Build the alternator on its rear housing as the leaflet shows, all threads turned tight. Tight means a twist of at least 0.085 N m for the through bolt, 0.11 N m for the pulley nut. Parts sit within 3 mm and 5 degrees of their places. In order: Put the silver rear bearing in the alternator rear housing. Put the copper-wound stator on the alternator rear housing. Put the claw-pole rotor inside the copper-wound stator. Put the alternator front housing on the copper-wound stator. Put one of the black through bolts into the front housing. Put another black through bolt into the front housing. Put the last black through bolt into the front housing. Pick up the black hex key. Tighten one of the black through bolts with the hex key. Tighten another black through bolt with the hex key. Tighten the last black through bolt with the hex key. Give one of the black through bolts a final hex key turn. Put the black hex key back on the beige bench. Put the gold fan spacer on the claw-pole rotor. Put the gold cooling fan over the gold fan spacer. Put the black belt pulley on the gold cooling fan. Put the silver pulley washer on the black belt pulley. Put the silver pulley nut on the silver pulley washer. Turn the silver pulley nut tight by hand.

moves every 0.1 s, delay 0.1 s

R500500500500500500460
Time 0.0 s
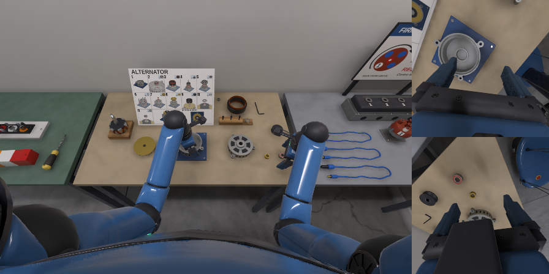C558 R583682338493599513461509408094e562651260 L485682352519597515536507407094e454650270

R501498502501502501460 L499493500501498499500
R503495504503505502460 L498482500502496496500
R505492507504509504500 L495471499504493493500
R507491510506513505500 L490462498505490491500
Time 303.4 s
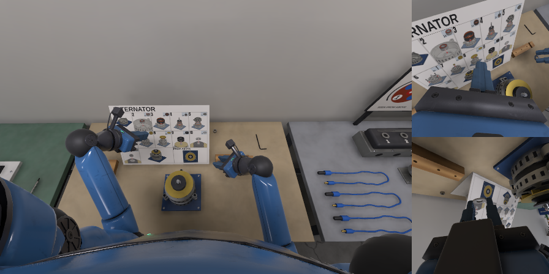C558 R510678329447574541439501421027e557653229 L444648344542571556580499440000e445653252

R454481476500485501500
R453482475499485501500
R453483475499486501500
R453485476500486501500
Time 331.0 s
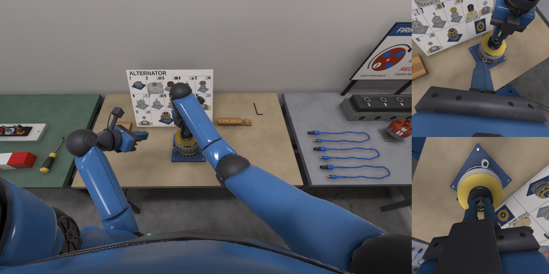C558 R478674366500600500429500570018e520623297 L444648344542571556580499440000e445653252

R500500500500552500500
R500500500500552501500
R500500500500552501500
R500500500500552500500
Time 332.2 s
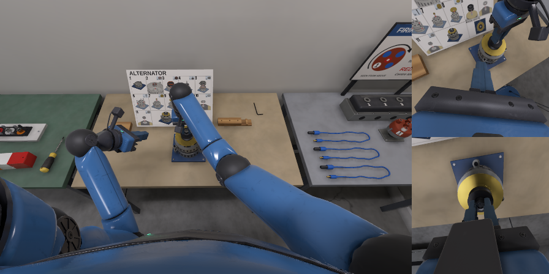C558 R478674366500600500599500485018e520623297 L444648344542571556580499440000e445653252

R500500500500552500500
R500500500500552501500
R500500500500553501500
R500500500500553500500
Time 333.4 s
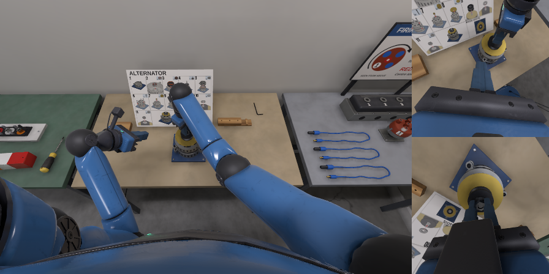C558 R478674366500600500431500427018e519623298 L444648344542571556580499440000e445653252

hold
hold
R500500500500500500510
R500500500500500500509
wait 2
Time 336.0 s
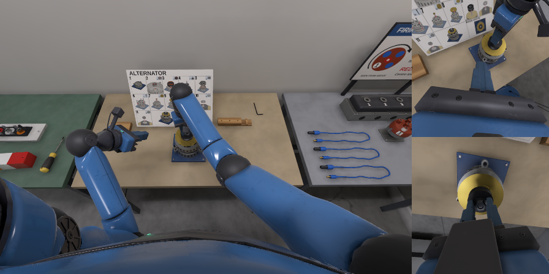C558 R478674366500600500586500552027e520623297 L444648344542571556580499440000e445653252

R500500500500448500500
R500500500500448500500
R500500499500449500500
R500500499500449500500
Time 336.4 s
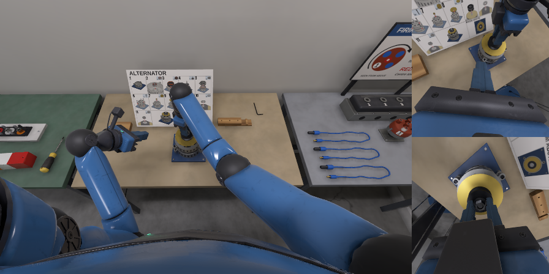C558 R478674366500600500523500597027e520623297 L444648344542571556580499440000e445653252

R500500500500448500500
R500499500500448500500
R500499500500448500500
R500500500501448500500
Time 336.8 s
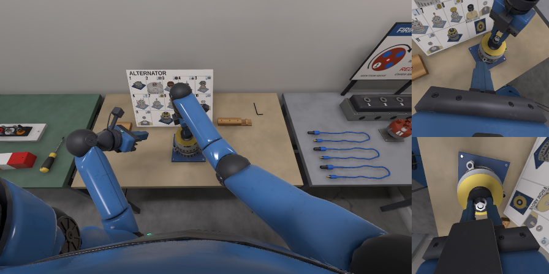C558 R478674366500600500455500589027e520623297 L444648344542571556580499440000e445653252

R500500500501449500473
R500500499500449500500
R500499500500460500500
R500499500500481500500
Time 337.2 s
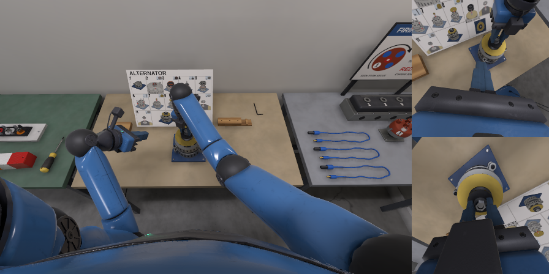C558 R478674365500600500405500532022e520623297 L444648344542571556580499440000e445653252

R500500500500508500500
R500500500500533500500
R500500500500548500500
R500500500500552500500
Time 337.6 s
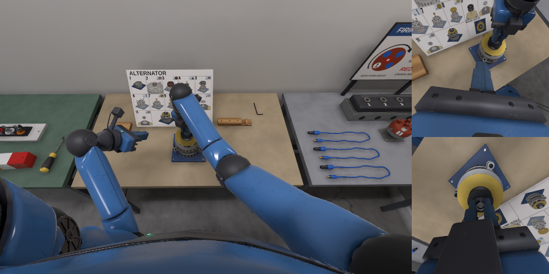C558 R478674366500600500416500554018e520623297 L444648344542571556580499440000e445653252

R500500500500552500500
R500500500500552500500
R500500500500552500500
R500500500500552500500
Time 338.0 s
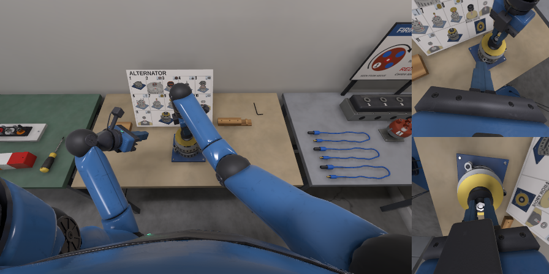C558 R478674366500600500491500600018e519623297 L444648344542571556580499440000e445653252

R500500500500552500500
R500500500500552501500
R500500500500553501500
R500500500500553500500
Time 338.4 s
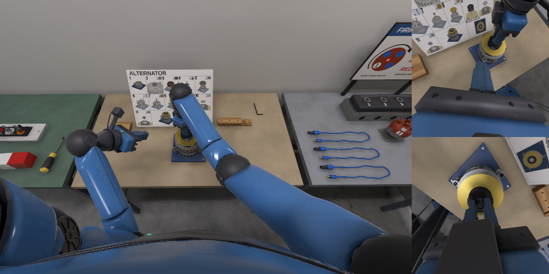C558 R478674366500600500558500582018e520623297 L444648344542571556580499440000e445653252

R500500500500552500500
R500500500500552500500
R500500500500552500500
R500500500500552500500
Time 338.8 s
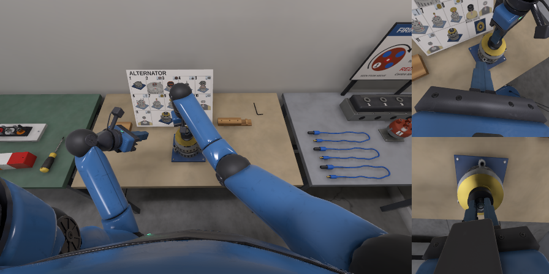C558 R478674366500600500599500515018e519623297 L444648344542571556580499440000e445653252

R500500500500552500500
R500500500500552501500
R500500500501552501500
R500500500501552500500
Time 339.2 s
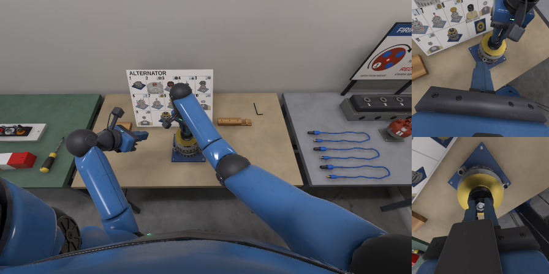C558 R478674366500600500579500439018e520623297 L444648344542571556580499440000e445653252

R500500500500552500500
R500500500500553500500
R500500500500553500500
R500500500500552500500
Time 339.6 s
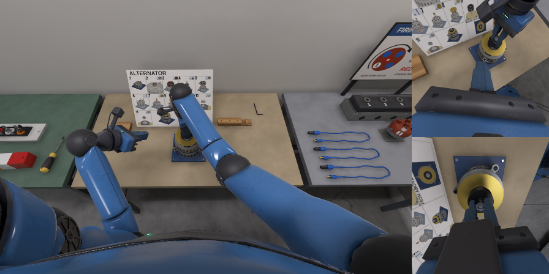C558 R478674366500600500511500401018e519623297 L444648344542571556580499440000e445653252

R500500500500552500500
R500500500501552500500
R500500500501540500500
R500500500500519500500
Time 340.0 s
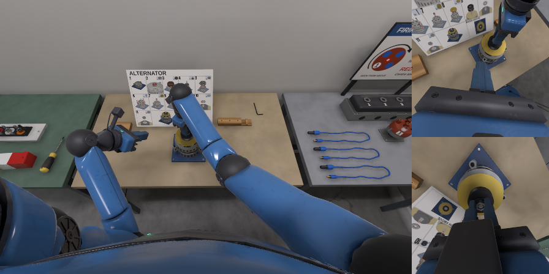C558 R478675365500600500438500421018e520623297 L444648344542571556580499440000e445653252

hold
hold
R500500500500500500510 L507501501503502498540
R500500500500500500509 L515503502506505496540
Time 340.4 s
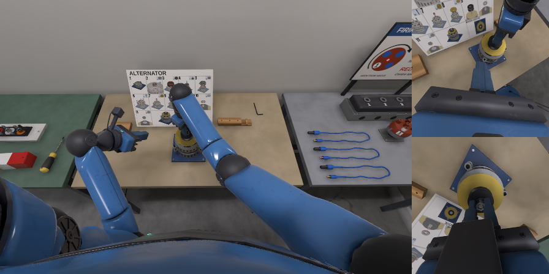C558 R478675366500600500431500428018e520623297 L444648344543570557580500440000e445653252

R500500500500497500500 L523506503509506495540
R500500500500491500500 L528507504511507493540
R500499500500474500500 L531508503512507491540
R500499500500457500500 L531509503513505490540
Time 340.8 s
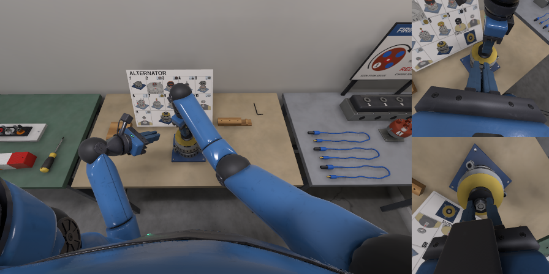C558 R478675366500600500440500420027e520623297 L455650345555557561574502432015e448653245

R500500499500450500500 L531511503514503489540
R500500499500449500500 L529513502514501489538
R500500500500448500500 L524517503513497489500
R500499500500448500500 L518522504511493489500
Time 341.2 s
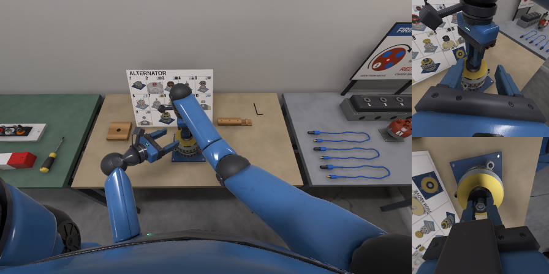C558 R478675365500600500512500401027e520623297 L468656347564534569572504431072e452652233

R500499500500449500500 L509530505508488490500
R500500500500449500500 L502535507505486492500
R500500500500448500500 L498533510502487495500
R500500500500448500500 L498528515500489498500
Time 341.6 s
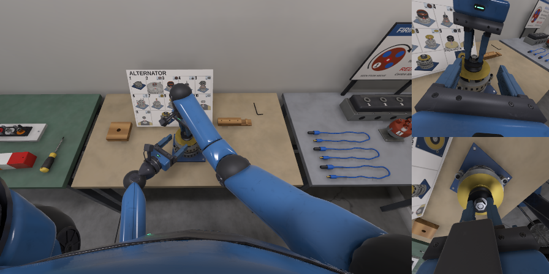C558 R478675366500600500579500439027e520623297 L472670350554518582583500445074e451650223

R500500500500448500500 L505518520
R500500500500449500500 L511509523500498500500
R501500500500449500500 L513506525
R501499500500448499500 L514505524
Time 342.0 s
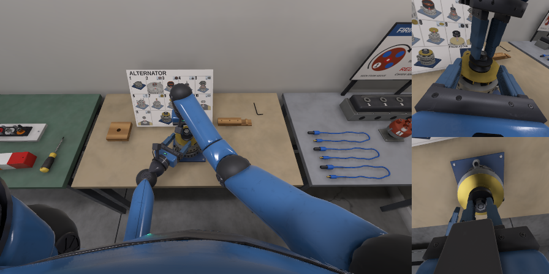C558 R478675365500600500599500514027e520623297 L474677359548518586587499451074e448651229

R500499500500448499500 L512503520
R499500500500449500500 L508502515
R500500500500449500500 L504501508
R500499499500448500500
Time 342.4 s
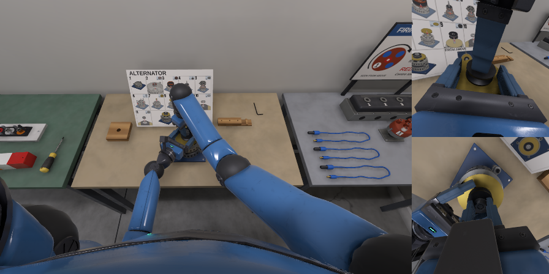C558 R478675366500600500559500581027e520623297 L479678367548518586587499451074e447653238

R500499499500448500500
R500500500500448500500 L500500499
R500500500500448500500
R500500500501449500500
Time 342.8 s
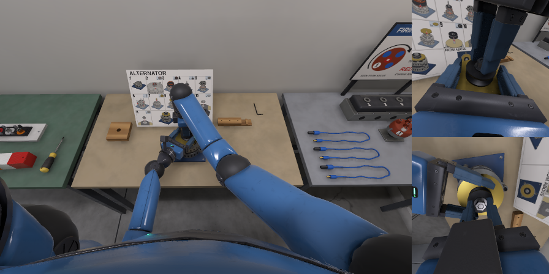C558 R478675366500600500483500599027e520623297 L479678368548518586587499451074e447653239

R500500500501448500500
R500499500500448499473
R500499500500449499500
R500500500500452500500
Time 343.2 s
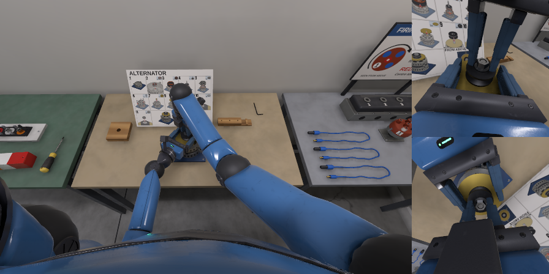C558 R478674366500600500412500548021e520623297 L479678367548518586587500451074e447653239

R500500500500470500500
R500500500500494500500
R500500500500521500500
R500500500500542500500
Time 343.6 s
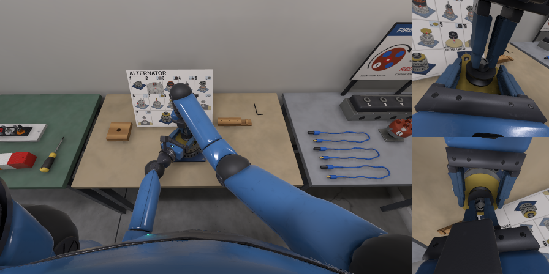C558 R478674366500600500407500537018e520623297 L479678367548518586587500451074e447653239

R500500499500551500500
R500500500500552500500
R500500500500552500500
R500500500500552501500
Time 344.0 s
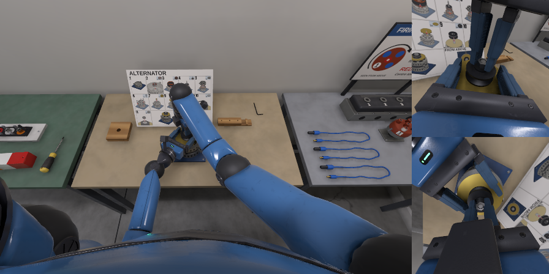C558 R478674366500600500462500592018e519623297 L479678367548518586587500451074e447653239

R500500500500552501500
R500500500500553500500
R500500500500553500500
R500500500500552500500
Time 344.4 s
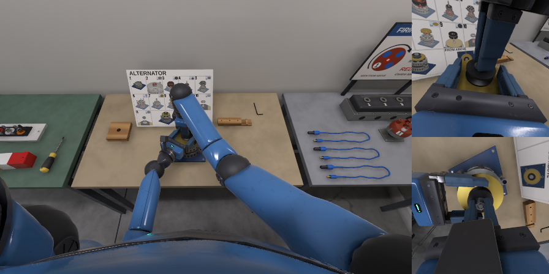C558 R478675366500600500540500592018e520623297 L479678367548518586587500451074e447653239

R500500500500552500500
R500500500500552500500
R500500500500552500500
R500500500500552500500
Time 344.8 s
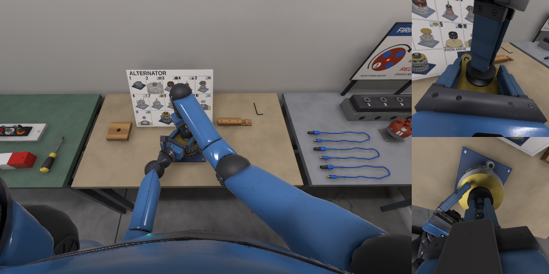C558 R478675366500600500590500544018e520623297 L479678367548518586587499451074e447653239

R500500500500553500500
R500500500500553500500
R500500500501552500500
R500500500501552501500
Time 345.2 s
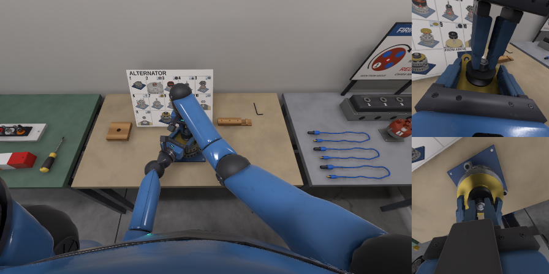C558 R478675365500600500590500456018e520623297 L479678367548518586587499451074e447653239

R501500500500552501500
R501500500500552500500
R500500500500552500500
R500500500500552500500
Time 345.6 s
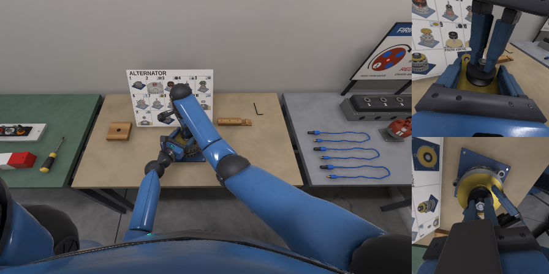C558 R479675365500600500540500408018e520623297 L479678367548518586587500451074e447653239

R501500500500552500500
R501500500500552501500
R501500500501553500500
R500500500501549500500
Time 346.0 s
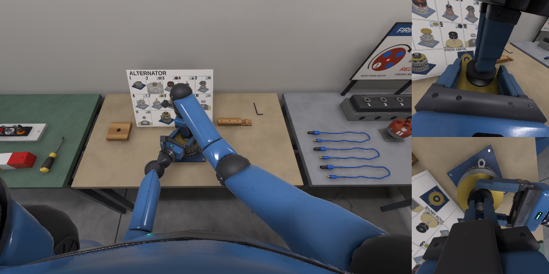C558 R479675366500600500462500408018e520623297 L479678367548518586587500451074e447653239

R500500500500530500500
hold
hold
hold
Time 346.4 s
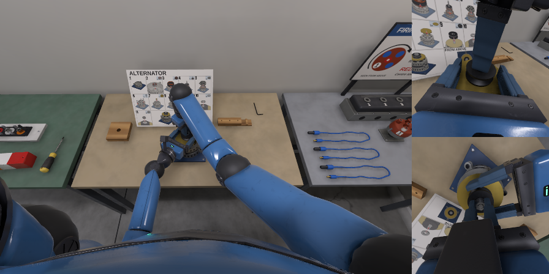C558 R478675366500600500431500427018e520623297 L479678367548518586587500451074e447653238

hold
hold
L501500499
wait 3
R501500500500500500510 L500500500500500500495
R501500500500500500509
hold
R500500500
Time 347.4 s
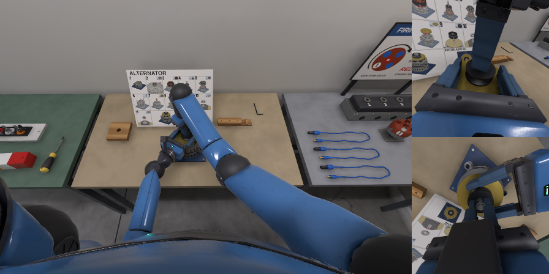C558 R479675366500600500431500427021e520623297 L479678367548518586587500451074e447653238

hold
hold
hold
hold
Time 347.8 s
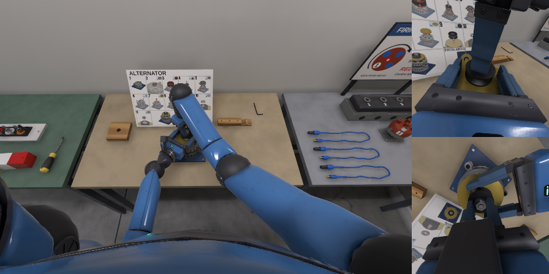C558 R478675366500600500431500427027e520623297 L479678367548518586587500451074e447653238

hold
hold
R500500500500499500500
R500500500500496500500
R500500500500484500500
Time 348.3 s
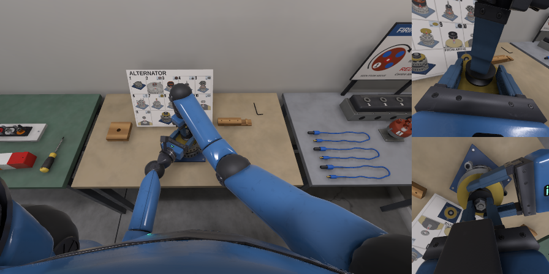C558 R478675366500600500432500427027e520623297 L479678367548518586587500451069e447653238

R500500500500467500500
R500500500500455500500
R500499499500452500500
R500499499500451500500
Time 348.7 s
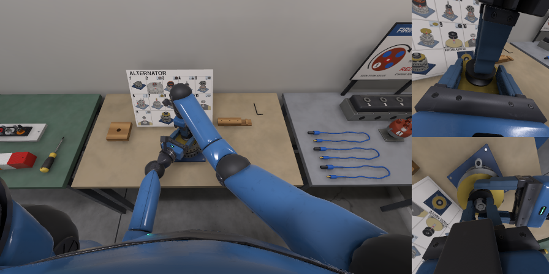C558 R478675366500600500470500405027e520623297 L479678367548518586587500451069e447653238

R500500500500451500500
R500500500500452500500
R500500500500452500500
R500500500500451500500
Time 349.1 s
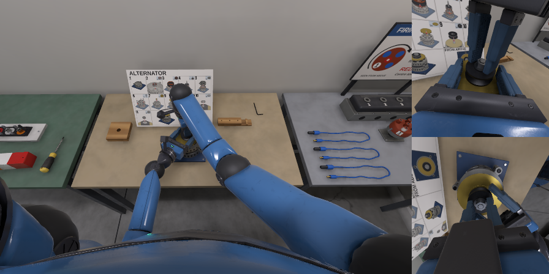C558 R478675366500600500543500410027e520623297 L479678367548518586587500451069e447653238

R500500500500451500500
R501500500500451500500
R501500500500451500500
R500499500500452500500
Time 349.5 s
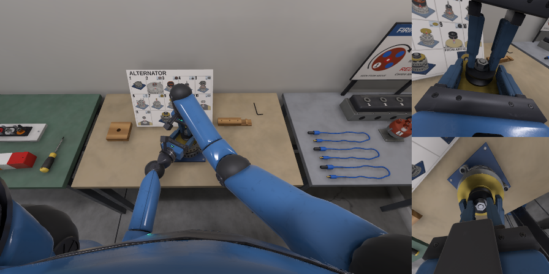C558 R479675366500600500596500473027e520623297 L479678367548518586587500451069e447653238

R500499500500452500500
R500499500500451500500
R500500500500451500500
R500500500500451500500
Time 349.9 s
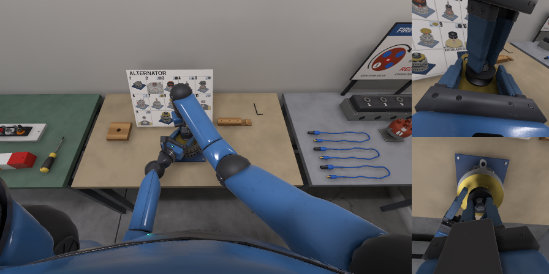C558 R479675366500600500589500546027e520623297 L479678367548518586587500451069e447653238

R500500500501451500500
R500500500501452500500
R500500499500452499500
R500499500500451499473
